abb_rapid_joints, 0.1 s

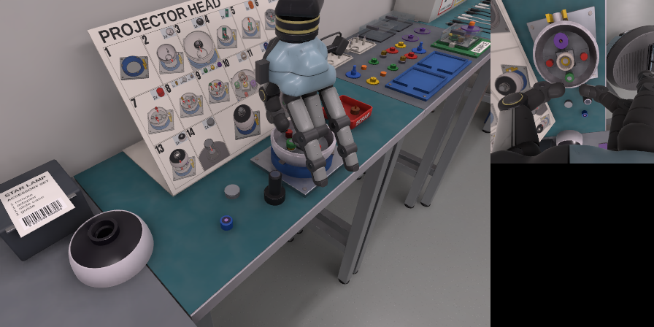R joints 86 65 76 114 -72 69 -137, 556 -338 89, 0 -1 -100, -93 37 -1, 23, tips 0 -24 158, 30 117 163, 0 22 161, -30 117 163. Torso joints 479. Camera 313 72 439, 49 -57 -66, -78 -62 -4
MoveAbsJ [85.8,64.8,76.3,113.6,-71.6,68.5,-137.1], vmax, fine, tool0;
g_MoveTo 22.9;
Set_thumb [0.0,-24.4,157.9];
Set_index [30.3,117.3,162.9];
Set_middle [0.0,21.7,160.6];
Set_ring [-30.3,116.5,163.1];
Set_torso [478.5];

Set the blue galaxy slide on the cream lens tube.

MoveAbsJ [82.5,64.1,76.1,117.3,-72.3,66.9,-130.3], vmax, fine, tool0;
g_MoveTo 22.1;
Set_thumb [0.0,-23.5,158.1];
Set_index [30.3,123.8,157.6];
Set_middle [0.0,21.8,159.7];
Set_ring [-30.3,122.7,158.0];
